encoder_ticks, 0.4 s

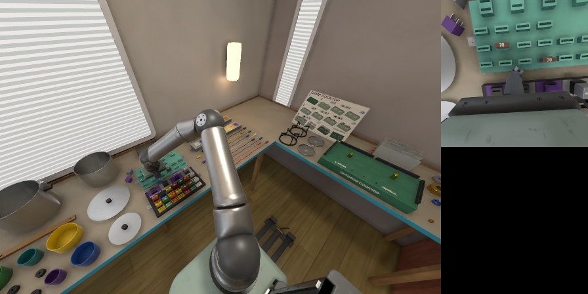R joints 31 59 52 102 -77 42 61, 621 50 61, 27 0 -96, -1 -100 0, 0. Torso joints 536. Base. Camera -4 96 772, 56 -47 -68, -65 -76 0
2405,2714,2640,3210,1175,2529,2745,0,536,0,0,2048

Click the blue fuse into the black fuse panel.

2400,2720,2638,3202,1181,2537,2736,0,536,0,0,2048
